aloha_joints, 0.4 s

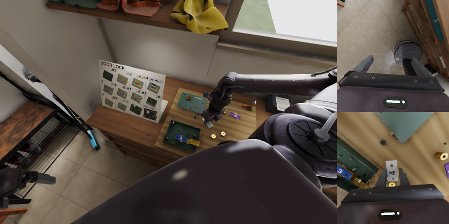R joints 86 92 -115 115 -62 -12 -69, 311 -415 74, 1 0 -100, -1 -100 0, 32. L joints -11 120 10 136 -67 18 146, 332 310 264, 0 0 -100, 0 -100 0, 110. Torso joints 799. Base. Head -30 56. Camera 115 -37 698, 49 -28 -83, -50 -86 0
[-0.189, 2.092, 0.182, 2.379, -1.164, 0.322, 2.544, 1.00, 1.494, 1.602, -2.015, 2.009, -1.082, -0.213, -1.211, 0.29, 0.799, 0.000, 0.000, 0.000, -0.527, 0.969]

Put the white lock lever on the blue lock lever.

[-0.188, 2.091, 0.181, 2.379, -1.164, 0.322, 2.543, 1.00, 1.472, 1.545, -1.963, 2.106, -1.135, -0.247, -0.451, 0.19, 0.799, 0.000, 0.000, 0.000, -0.525, 0.969]
